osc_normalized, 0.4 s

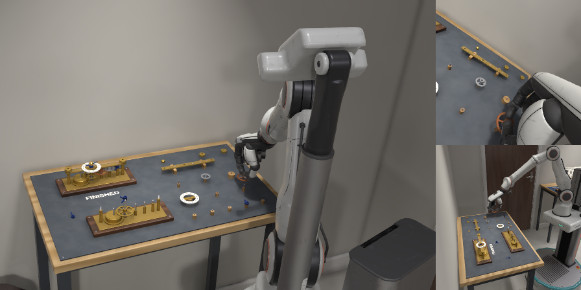R 561 -350 61, 0 0 -100, 94 -35 0, 0, tips 24 51 155, 26 78 157, 10 63 90, -14 59 81, -31 59 73. Base. Camera -537 833 1067, 63 -60 -49, -66 -75 8

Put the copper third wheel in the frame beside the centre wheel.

[0.099, 0.487, 0.149, 0.000, 0.000, 0.000, 1.00, 0.000, 0.000, 0.000, 0.000, 0.000, 0.000, 0.000, 0.000, 0.000, 0.000, 0.013, -0.013, 0.000, 0.000, 0.000, 0.000, 0.000, 0.000]
